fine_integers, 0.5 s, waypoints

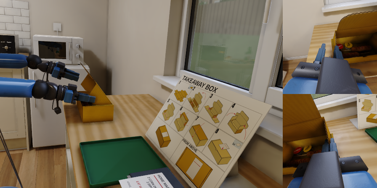R 541 -99 111, 97 0 -23, 0 -100 -1, 6. L 500 172 158, 94 -7 -34, -17 -95 -26, 30. Base. Camera 373 -1097 417, 37 89 -26, 93 -36 7
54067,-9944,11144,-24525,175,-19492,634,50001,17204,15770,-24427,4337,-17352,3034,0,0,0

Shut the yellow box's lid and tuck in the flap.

54141,-9924,11020,-24563,159,-19461,19,51572,18858,19476,-23553,9100,-14568,3634,-16,-1,0
